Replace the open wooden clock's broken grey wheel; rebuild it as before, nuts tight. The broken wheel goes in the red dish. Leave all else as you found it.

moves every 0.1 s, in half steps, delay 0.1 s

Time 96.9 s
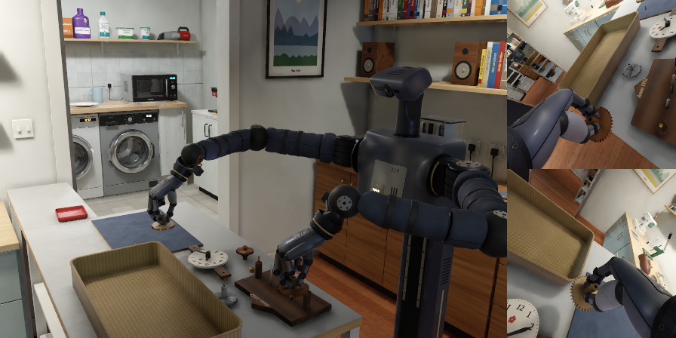C515 R436631590499600500413499451006t515536624i524555626m506558625r490542557l478542551e503580669 L524629492500600500600500502006t515465624i524445626m506444625r490457556l478458551e626592472

R591498441500474498500
R589498441500474498500
R587498441500474498500
R589498441500474498500r499501499e496490484
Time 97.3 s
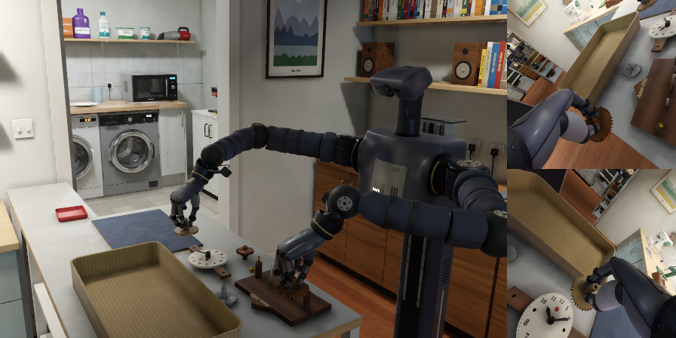C515 R456630577500600500424500435006t515536624i524555626m506558625r490542557l478542551e503579669 L524629492500600500600500502006t515465624i524445626m506444625r490457556l478458551e626592472

R589498441500474500500e495488479
R589496441500474500500e495490477
R589496441500476498500e495488468
R589496441500476498500
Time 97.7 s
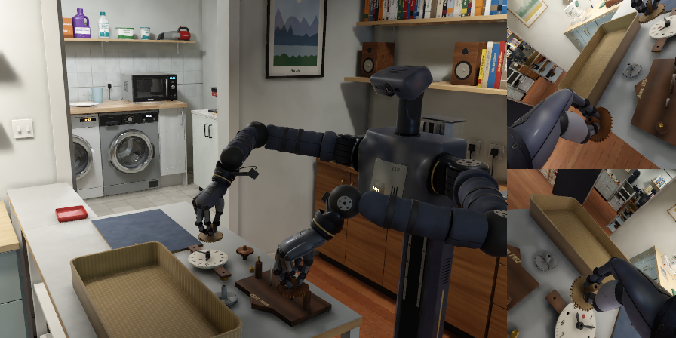C515 R476629564500600500438500421006t515536624i524555626m506558625r489543556l478542551e502577663 L525629492500600500600500502006t515465624i524445626m506444625r490457556l478458551e626592472

R589496441500474500500
R587498441500474500500
R578498448500476500500
R570498456500478498500e498488462
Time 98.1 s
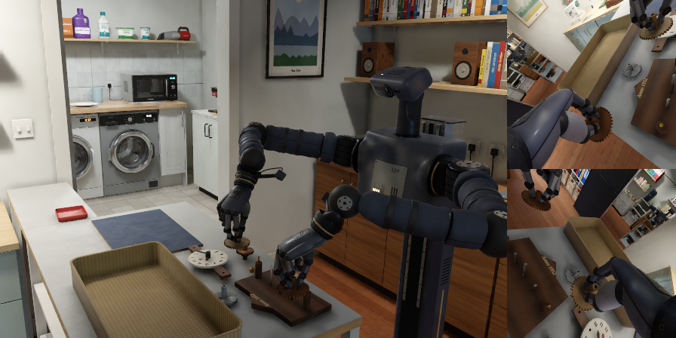C515 R495628551499600500454500411006t515536624i524555626m506558625r489543556l478542551e501576654 L524629492500600500600500502006t515465624i524445626m506444625r490457556l478458551e626592472

R559500462498478498500
R552500466498476500500
R561500460500478500500
R573498451500484500500
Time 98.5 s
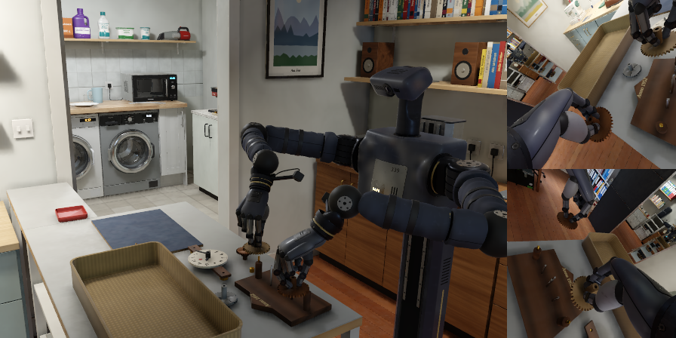C515 R508627543500600500470500404006t515536624i524555626m506558625r489543556l478542551e501575646 L524629492500600500600500502006t515465624i524445626m506444625r490457556l478458551e626592472

R584500444500484500500e506486435
R584506444500482500500e509490430
R566526456500484500500e507502447
R545548471500488498500
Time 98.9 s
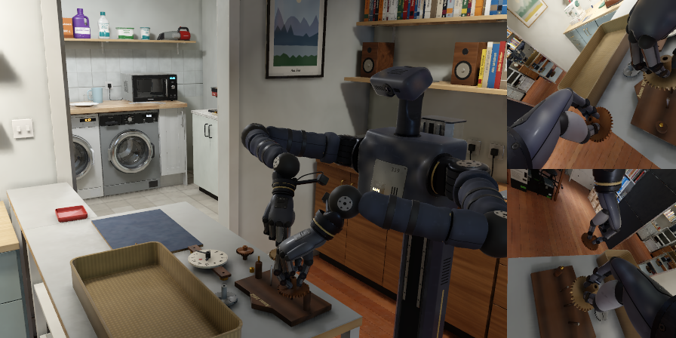C515 R525629531499600500483500402006t515536624i524555626m506558625r489543556l478542551e502575631 L525629491500600500600500502006t515465624i524445626m506444625r490457556l478458551e626592472

R522552487
R506544499
R500526502498498500500
hold
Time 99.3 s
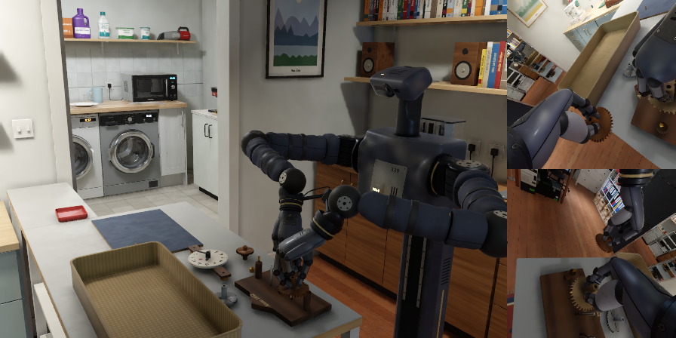C515 R528638530500600500486500401006t515536624i524555626m506558625r489543556l478542551e502580629 L524629492500600500600500502006t515465624i524445626m506444625r490457556l478458551e626592472

R500502500500500500500
Rt501508498i499495498m499496498
Lt502492498
R501506504492500500500
R503510505486500501500
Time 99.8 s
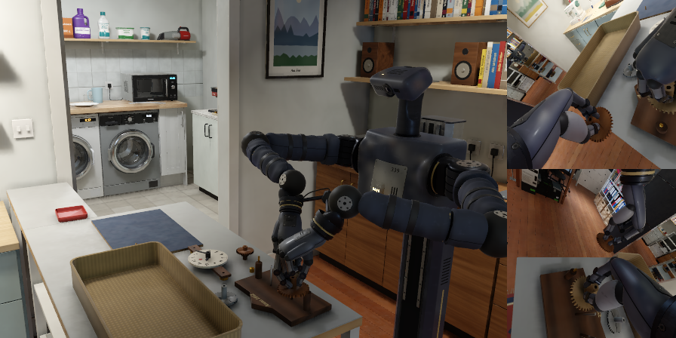C515 R528638530500600499486499401006t515535624i524555625m506558625r489543556l478542551e502580630 L524629492500600500600500502006t515465624i524445626m506444625r490457556l478458551e626592472

R501514506490500500500
R500516502
R502514500
R502510498
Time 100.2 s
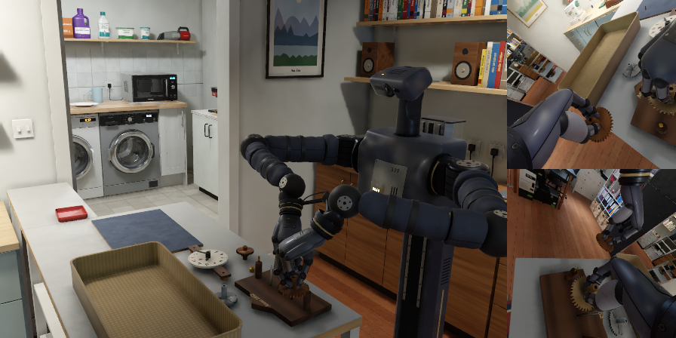C515 R528641530500600493486493401006t515535624i524555625m505558625r489543556l478542551e501583632 L524629492500600500600500502006t515466624i524445626m506444625r490457556l478458551e626592472

R500504500
hold
hold
hold
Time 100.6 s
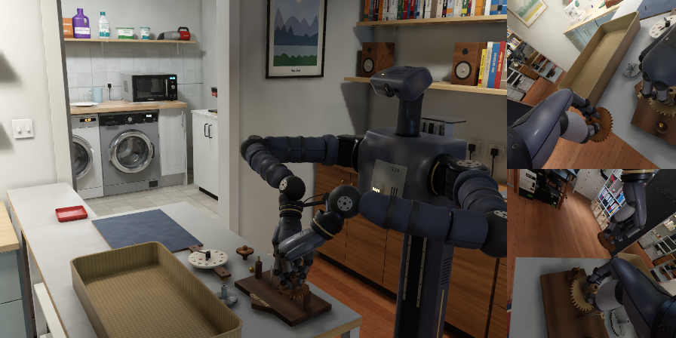C515 R528641530500600493486493401006t515535624i524555625m505558625r489543556l478542551e501584632 L524629492500600500600500502006t515466624i524445626m506444625r490457556l478458551e626592472

R500522500
R500544500
R500554500e499520496
R500554500
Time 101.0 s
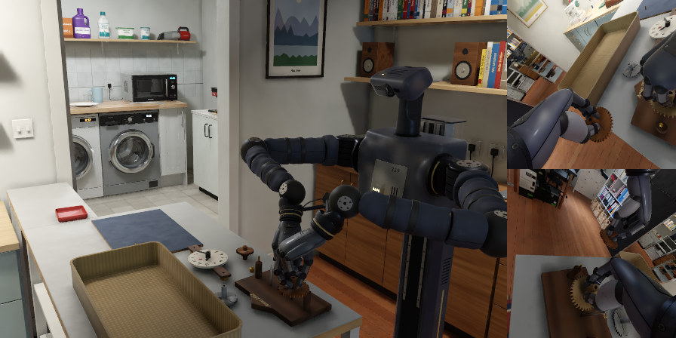C515 R528647530500600493486493401006t515536624i524555626m505558625r489543556l478542551e501588631 L525629492500600500600500502006t515466624i524445626m506444625r490457556l478458551e626592472

R500546500
R500532502
R500516502
hold
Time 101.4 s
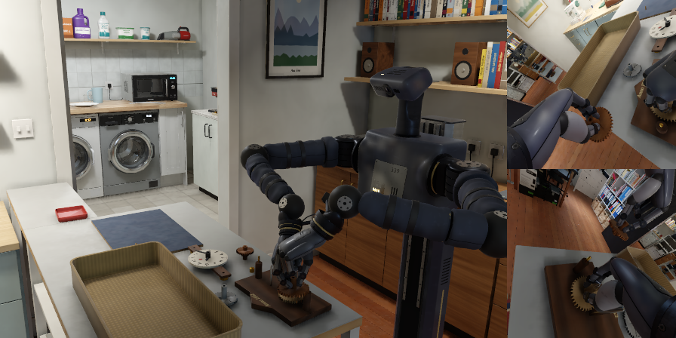C515 R528655530500600493486493401006t515536624i524555626m505558625r489543556l478542551e502592631 L524629492500600500600500502006t515466624i524445626m506444625r490457556l478458551e626592472

hold
Rt501506499i499496499m500497499 Lt501492498
Rt500502500i500499500m500499500 L500502500500502500500
Rt500499500i500501500m500501500
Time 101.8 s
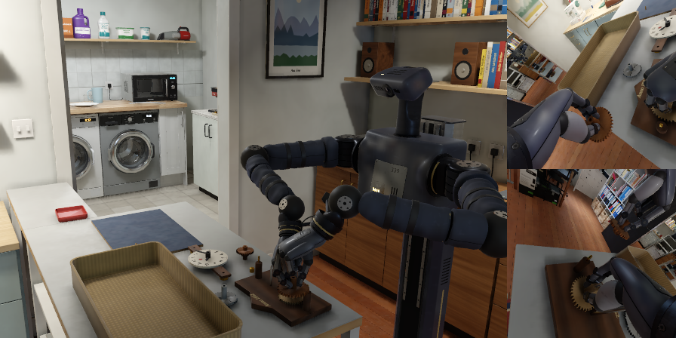C515 R528655530500600493486493401007t515535625i524556626m505558625r489543556l478542551e502592631 L524629492500600500600500502006t515466624i524446626m506444625r490457556l478458551e626592472

R500502500t500498500i500502500m500502500 L500502500500500500500
R500488500t500497500i500503500m500503500
R500470500t500496500i500504500m500504500
R500456500t500489500i500514500m500512500r500498503l501498503
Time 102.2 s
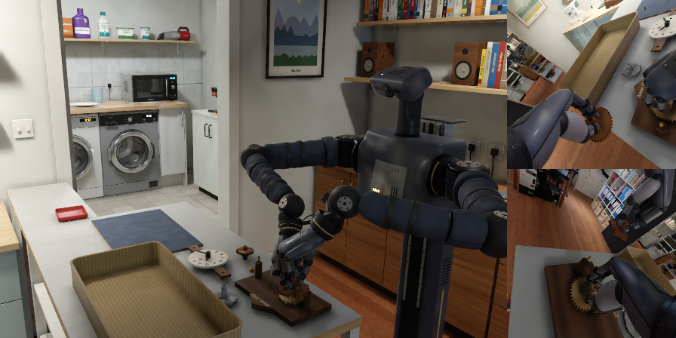C515 R528652530500600493486493401013t514532625i524559626m505561625r489543556l478542551e501590631 L524629492500600500600500502006t515466624i524446626m506444625r490457556l478458551e626592472

R502452502t501487500i500516500m500513500r501497504l500499503
R502450500m501509500r500498506l500499504
R500452500m501504500r500499505e499462506
R498446502r500500504e501458506
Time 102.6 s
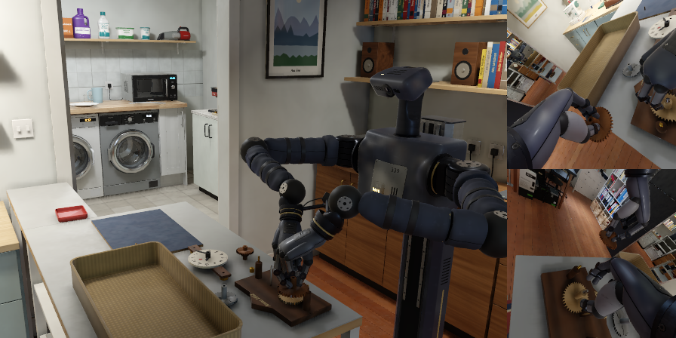C515 R528641530500600493486493401040t515520625i524575626m506574625r490540562l478540556e501583632 L524629492500600500600500502006t515466624i524446626m506444625r490457556l478458551e626592472

R496444509l500500502e502460510
R489462525502508500500r500500502
R479482544502518500500r500500502 L501500504
R467496565502528500500l501500501 L499498521500496500500
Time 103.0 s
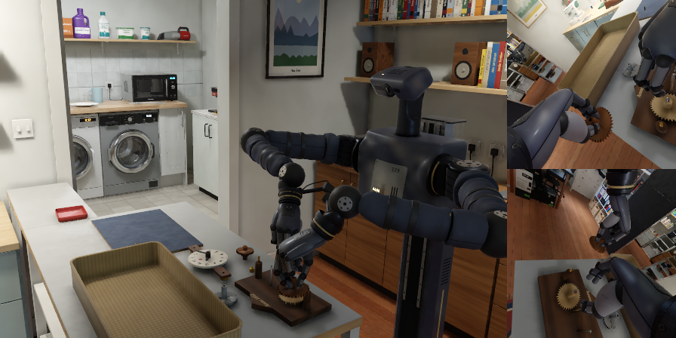C515 R526632535500600494479494402041t515519625i524575626m506574625r490540565l478540557e501578637 L525629492500600500600500502006t515466624i524446626m506444625r490457556l478458551e626592472

R461504581502532498500l501499502 L497496540500494500500
R457510590502534498500l501500501e500496584 L496494564500490500500
R457516592504536499500l500499501 L494494583500488500500
R457520592504536499500 L492492594500488500500
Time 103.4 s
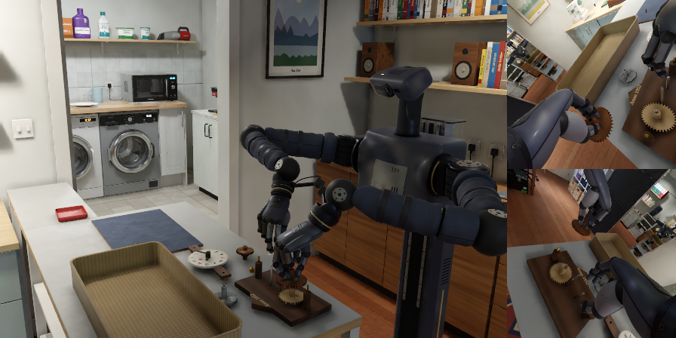C515 R516633554499600495455495411041t515519625i524575626m506574625r490540566l479540559e501578655 L524627505500600500600500509006t515466624i524446626m506444625r490457556l478458551e621591474

R457526590504534499500 L493492598500486500500e447484518
R456530588504534499500 L493492598500484500500e440480524
R458532587504534499500 L493494598500484500500e433482529
R458532587504534499500 L494498594500486500500
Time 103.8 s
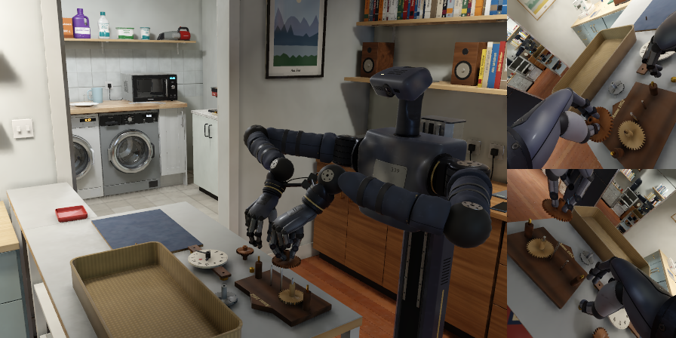C515 R507639574499600497433497426041t515519625i524575626m506574625r490540566l478539559e504582672 L522625526500600500598500520006t515466624i524446626m506444625r490457556l478458551e608588479

R458530587504534499500e526508572 L496504581500488500500
R460530585502534500500e529504567 L497516550
R462528578502532500500e530506559 L499528521
R472522560504524499500e523510540 L501524504
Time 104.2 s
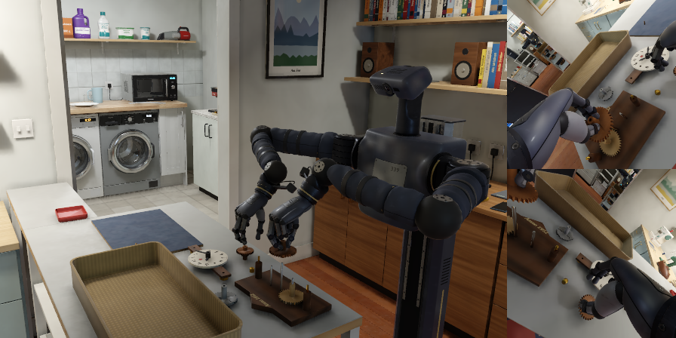C515 R497645593500600499416499446041t515519625i524575626m506574625r490540566l478539559e511584687 L521628539500600499597501525006t515466624i524446626m506444625r490457556l478458551e599588484

R482514537502516500500
R490508519502508500500
R497504507
R500502500500500500500
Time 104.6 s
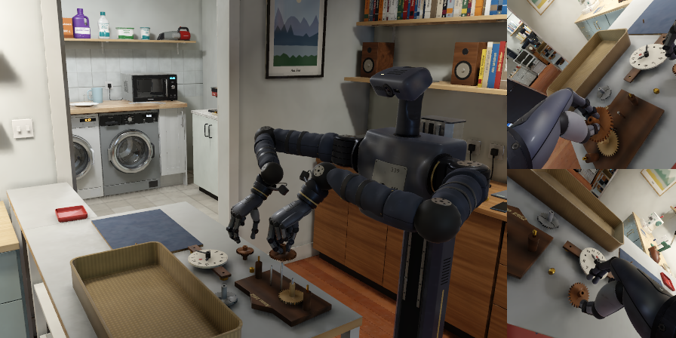C515 R495647599500600500412500452041t515519625i524575626m506574625r490540566l478539559e513586691 L521629538500600500597500525006t515466624i524446626m506444625r490457556l478458551e599589484

hold
Rt500505500i500494500m500496500
R502506500t500506500i500493500m500495500 L500506502498500502500
R502512500i500493499m500495500 L501510504497500507500
R500518500t500505500i500493500m500495500 L501514504
R500522500t500505500i500494500m500495500 L500514500
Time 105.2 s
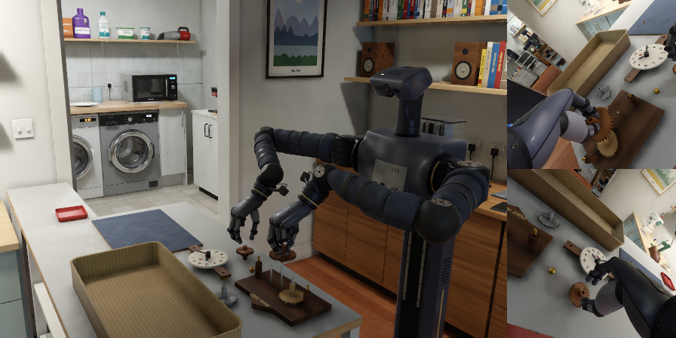C515 R495649599500600500412500452029t515525625i524567625m506569625r490540566l478539559e513586691 L521630539497600499597503525006t515466624i524446626m506444625r490457556l478458551e599590484

R502524500t500505500i500494500m500495500 L500512500
R500524500t499505500i500493500m500495500 L502510500
R500522500t499505500i500494500m500495500
R500518500t500505500i500493500m500495500
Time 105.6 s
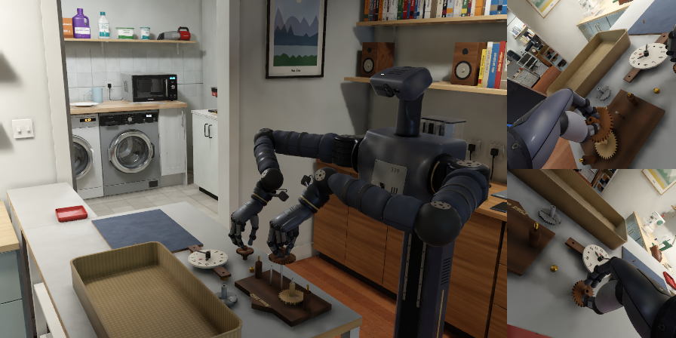C515 R495653599500600500412500452015t515531625i524559626m506563625r490540566l478539559e512588690 L521632539497600498597504525006t515466624i524446626m506444625r490457556l478458551e600591484

R500512500t500506500i499493500m500495500 L500502500
R500508500t500506500m500495500
Rt500503499i499497499m500499500
Rt501508497i499495497m500498498r500500499l501500499
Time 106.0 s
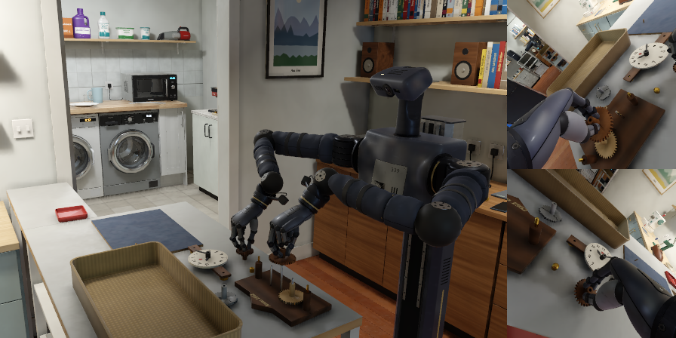C515 R495655598500600500412500452007t515534626i524554627m507558626r490540566l478539559e512589690 L521632539497600498597504525006t515466624i524446626m506444625r490457556l478458551e600591484

Rt501511496i499495497m500497498r500500497l501500497
hold
Rt501509497r500500497l501500497
Rr500500497
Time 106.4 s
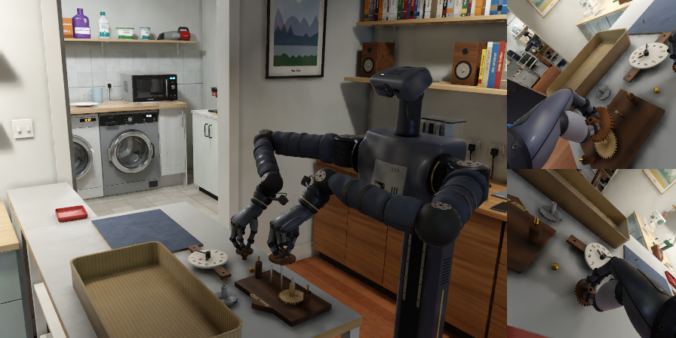C515 R495655599500600500412500452006t515535624i524554626m507558625r490540563l479539557e512589690 L521632539497600498597504525006t515466624i524446626m506444625r490457556l478458551e600591484

Ri498494498m499496498r500500497l501501498 L500504500
R500500500r500500497l500500498 L500522500
R502494500 L500542500
R501478496500498500500r500501497l500500498 L500554500
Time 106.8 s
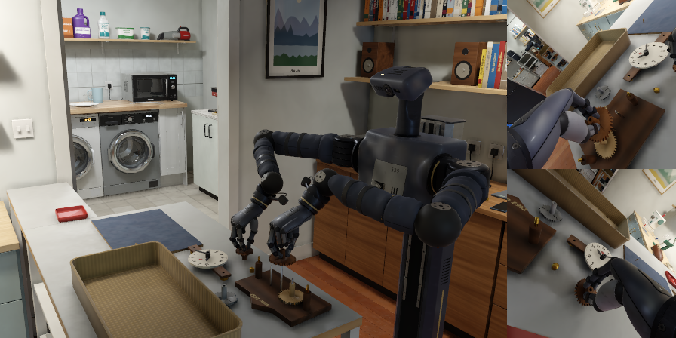C515 R495655599500600500412500452006t515535624i524554626m506558625r490540560l479539554e512589690 L521635539497600498597503525006t515466624i524446626m506444625r490457556l478458551e600594484

R498464490500496500500 L500560500
R498456480500488500500 L502560500
R497450468500482500500r500501499l500501499e493474485 L500556500
R495440458500476500500e489468480 L500546500
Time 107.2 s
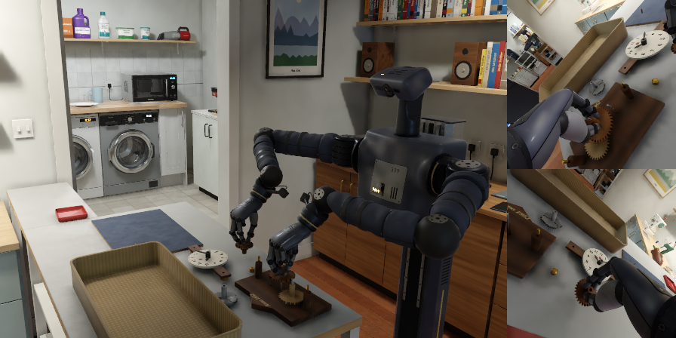C515 R495646595500600500415500447006t514535624i524554626m506558625r490541558l479540552e511585688 L521648539497600498597503525006t514465624i524446626m506444625r490457556l478458551e600601484

R493432452500472500500e489468478 L502532500
R494434454500472500500r499501499l500501499 L502518500
R495440460500476500500
R497456470500482500500
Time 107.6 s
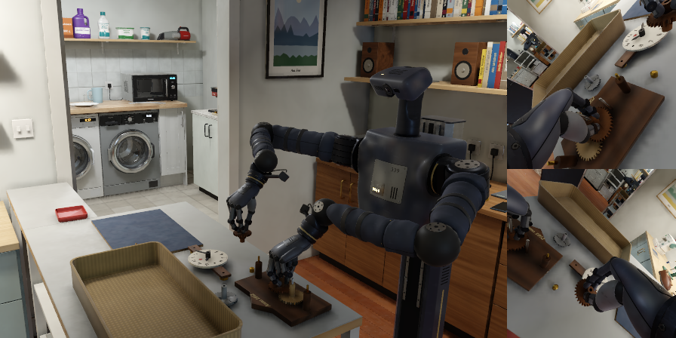C515 R493632585500600500428500431006t514535624i524554626m506558625r490542557l478541551e509579683 L521653539497600499597504525006t514465624i524446626m506444625r490457556l478458551e601603485

R498472480498488500500
R500488490
hold
R500502500500500500500
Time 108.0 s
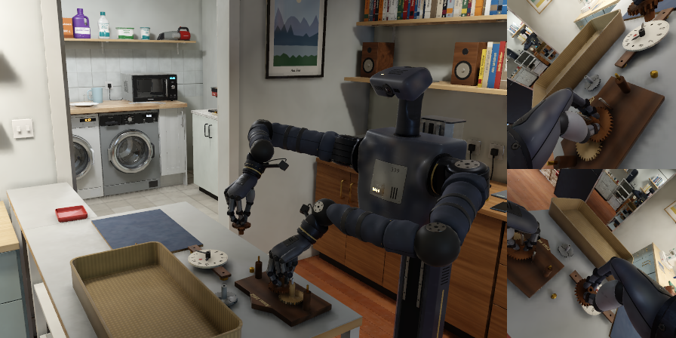C515 R493626582500600500433500425006t514535624i524554626m506558625r490542556l478541551e508578681 L521653539497600498597504525006t514465624i524446626m506444625r490457556l478458551e601603485

hold
Lt501494498i499505498
Lt500498500i500502500m500501500
Lt500501500i500499500m500499500
Lt500502500i500498500m500498500
L500500500t500503500i500497500m500497500
L500484500t500504500i500496500m500496500
L500464500t500511500i499485499m500487500r500501502l500501501e499470494
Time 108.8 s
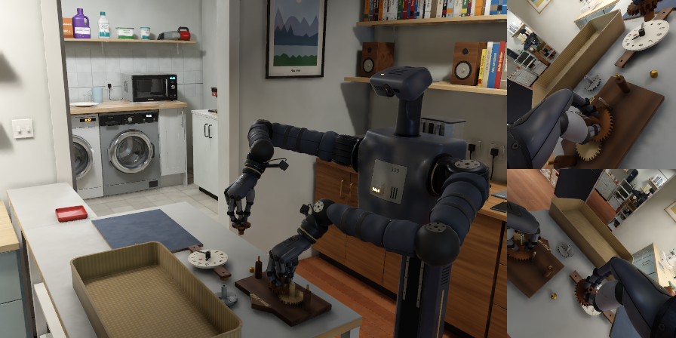C515 R493626582500600500433500425006t514535624i524554626m506558625r490542556l478541551e508578681 L521652539497600499597504525013t514469625i524442626m506440625r490457556l478458551e601603485

L500450500t501518500i499479499m500481500r500502507l501502505
L500444500i500482500m500483500r500502506l501501504
L500442500r500501503
R501502496 L502446498r500500502l500500502
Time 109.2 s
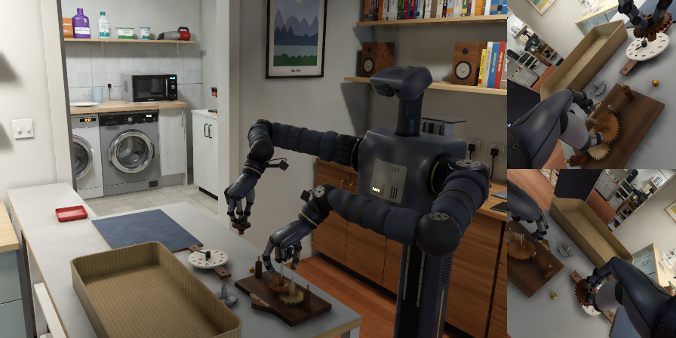C515 R493626582500600500433500426006t514535624i524554626m506558625r490542556l478541551e508577681 L521639539497600498597504525051t515486625i524421626m506420626r490460562l479460555e600596484

R512500481500498500500 L511456487500498500500r500500502
R526496461500494500500 L524470470500496500500r500500502
R541494437502490500500 L542486448502494498500r500500502l500500502e554482467
R551492419502488500500 L556500428502494498500e577490460
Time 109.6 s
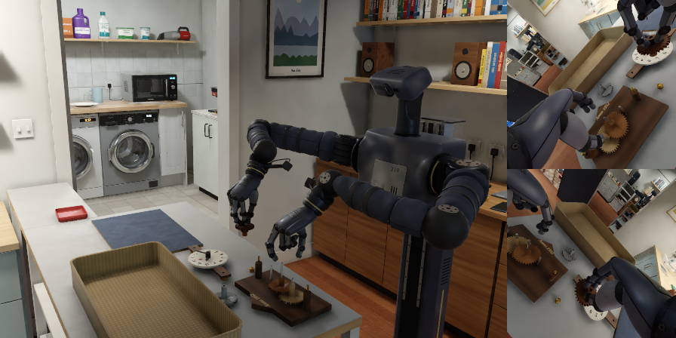C515 R498625574500600500436500423006t514535624i524554626m506558625r490542556l478541551e505576673 L526632533497600499596503528052t515487624i524420626m506419625r490460565l478460557e607591480

R557490409500486500500 L562506420502492498500e591496459
R558490411498486500500 L564508422502490498500l501500501e591498467
R552492421498488500500e492478412 L563508424500490498500e592496471
R544498433500490500500 L561508425500490498500e596498479
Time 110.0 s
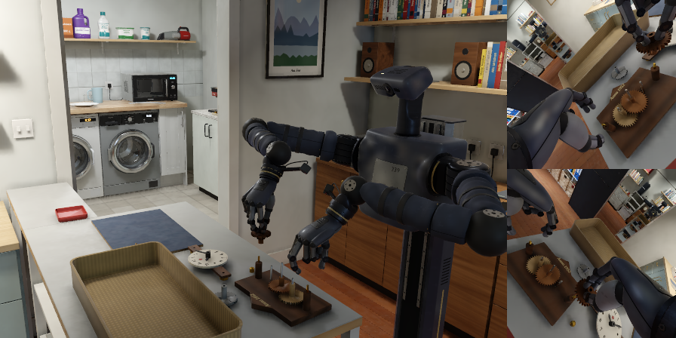C515 R510623554500600500445500417006t514535624i524554626m506558625r490542556l478541551e502572653 L540633515498600499594502535052t515487624i524420626m506419625r490460566l479460559e627591472

R529520457500494500500 L558508428502490498500l500501501e591496486
R516546478 L553508433502492498500e586496491
R505552493498498500500 L540506450500494498500e567494495
R500544500 L526504470500496498500
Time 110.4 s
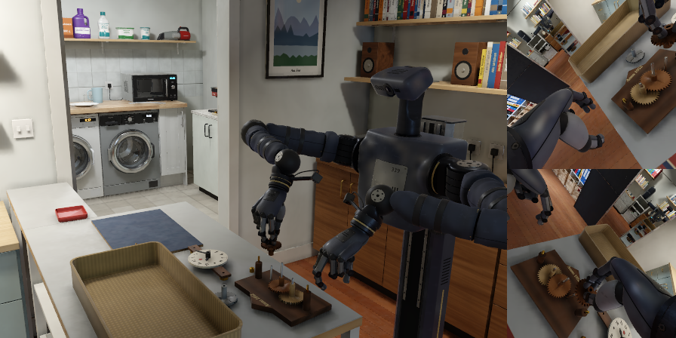C515 R515630548500600500447500415006t514535624i524554626m506558625r490542556l478541551e501574645 L552634501499600500592501540052t515487624i524420626m506419625r490460566l479461560e645591470

R498528502 L513502485
hold
hold
hold
R504506499498500502500
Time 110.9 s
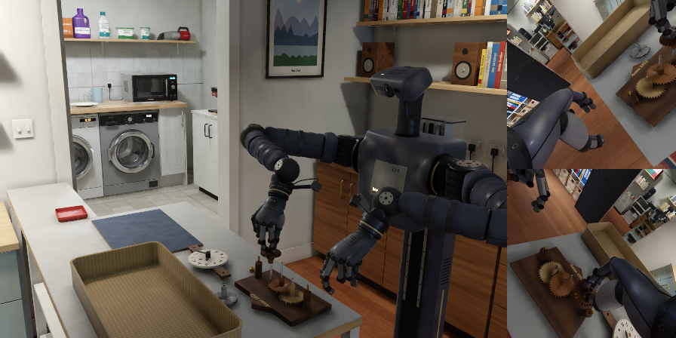C515 R514633548500600500447500415006t514535624i524554626m506558625r490542556l478541551e501576645 L554634499500600500591500541052t515487624i524420626m506419625r490460566l479461560e648591470

R505510497
R504514499498500502500
R500514500
R500512500
